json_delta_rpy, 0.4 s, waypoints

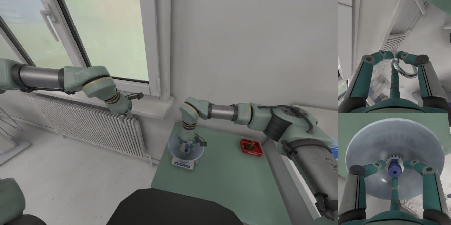R 467 -1 112, -1 0 -100, -30 95 0, 47, tips 0 -32 147, 27 15 146, -28 16 147. L 487 288 280, 53 8 -85, -48 -79 -38, 14, tips 0 15 147, 13 -7 146, -13 -7 146. Base. Camera 111 18 608, 77 15 -62, 19 -98 0

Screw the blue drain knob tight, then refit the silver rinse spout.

{"right": {"position": {"x": 0.5, "y": -2.4, "z": 36.9}, "rotation": {"roll": 0.0, "pitch": -0.2, "yaw": 0.0}, "thumb": {"thumb_x": 0.0, "thumb_y": 0.3, "thumb_z": -0.6}, "index": {"index_x": 0.7, "index_y": -0.6, "index_z": 0.0}, "middle": {"middle_x": 0.2, "middle_y": 0.1, "middle_z": 0.1}}, "left": {"position": {"x": -0.2, "y": -0.1, "z": 0.4}, "grip": 0.00, "thumb": {"thumb_x": -2.0, "thumb_y": -21.3, "thumb_z": -11.2}, "index": {"index_x": -15.0, "index_y": 11.9, "index_z": -10.0}, "middle": {"middle_x": 21.5, "middle_y": 16.8, "middle_z": -16.5}}, "base": {"forward": 0.0, "left": 0.1, "turn_left": 0.0}}
